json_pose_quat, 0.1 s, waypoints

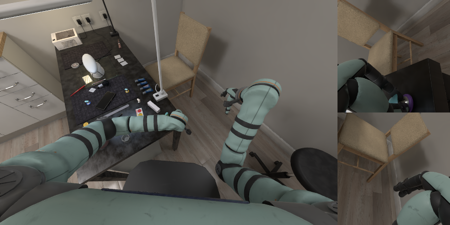R 446 -231 189, 0 0 -100, 100 0 0, 81, tips 13 -10 103, 18 89 104, 3 90 105. L 434 -5 21, 6 25 -97, -97 26 1, 1, tips 13 -27 104, 14 -45 106, 5 -37 59. Base. Head 4 53. Camera 121 5 621, 51 4 -86, 7 -100 -1
{"right": {"position": [0.446, -0.231, 0.189], "rotation": [0.001, -0.707, -0.707, 0.001], "gripper": 0.081, "thumb": [0.013, -0.010, 0.103], "index": [0.018, 0.089, 0.104], "middle": [0.003, 0.090, 0.105]}, "left": {"position": [0.434, -0.005, 0.021], "rotation": [0.101, -0.604, 0.787, 0.081], "gripper": 0.001, "thumb": [0.013, -0.027, 0.104], "index": [0.014, -0.045, 0.106], "middle": [0.005, -0.037, 0.059]}, "base": [0.000, 0.000, 0.000], "head": [0.073, 0.922]}

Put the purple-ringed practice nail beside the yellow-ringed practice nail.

{"right": {"rotation": [0.000, -0.707, -0.707, 0.000]}, "left": {"position": [0.444, 0.005, 0.051], "rotation": [0.106, -0.604, 0.786, 0.081], "gripper": 0.000, "thumb": [0.013, -0.030, 0.104], "index": [0.014, -0.043, 0.105], "middle": [0.005, -0.037, 0.058]}}
